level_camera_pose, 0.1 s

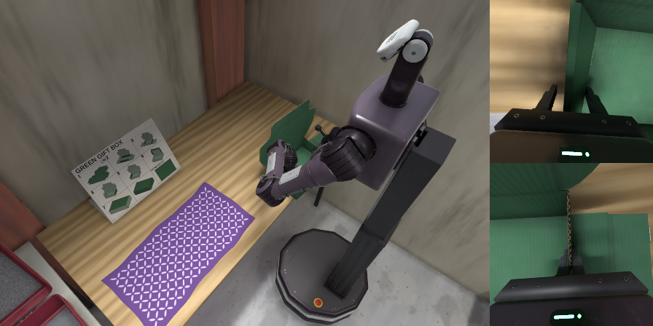R 390 1275 1131, -30 91 28, 69 0 73, 4. L 211 1267 912, 1 100 0, 71 -1 70, 56. Base. Camera 2073, 1 77 64, 100 -1 0
R598819533470591528569500573004 L553817478501600500571499570056 B500500500

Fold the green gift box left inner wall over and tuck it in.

R598822533472592527568500573004 L552818478501600500571500571055
